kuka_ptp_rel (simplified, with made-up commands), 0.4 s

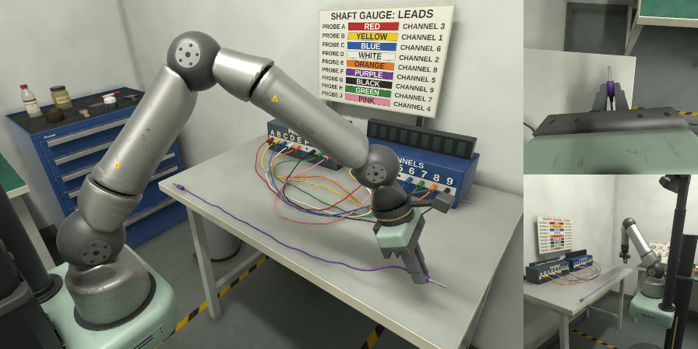R joints 14 37 -42 99 19 30 20, 434 -466 87, 8 -43 -90, -99 -17 -1, 13. Torso joints 410. Base. Camera -68 -597 557, 60 64 -47, 70 -71 -7

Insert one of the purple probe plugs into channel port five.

PTP_REL {A1 2.04, A2 -4.79, A3 8.65, A4 2.31, A5 -0.94, A6 -4.08, A7 -12.47}
GRIP(0.0)
